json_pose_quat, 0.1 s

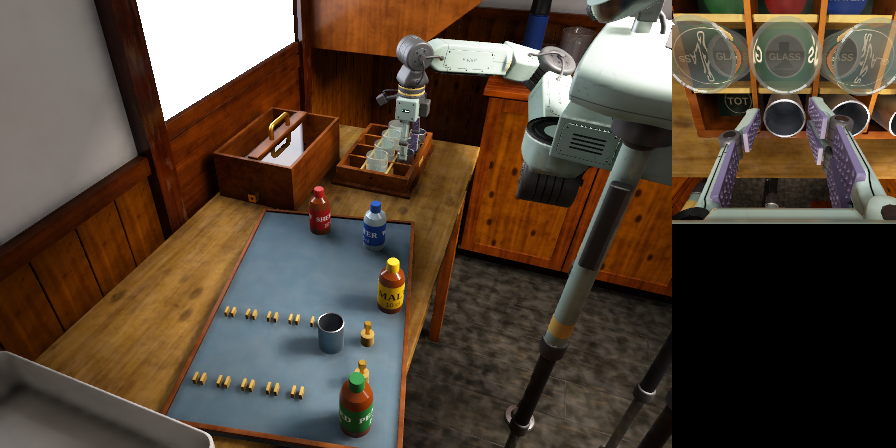R 589 -82 81, 0 0 -100, 21 -98 0, 50. Base. Camera 120 952 665, 45 -67 -59, -83 -55 -1
{"arm": {"position": [0.589, -0.082, 0.081], "rotation": [0.000, -0.994, -0.106, 0.000], "gripper": 0.050}, "base": [0.000, 0.000, 0.000]}

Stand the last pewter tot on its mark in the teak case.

{"arm": {"position": [0.589, -0.070, 0.109], "gripper": 0.055}}
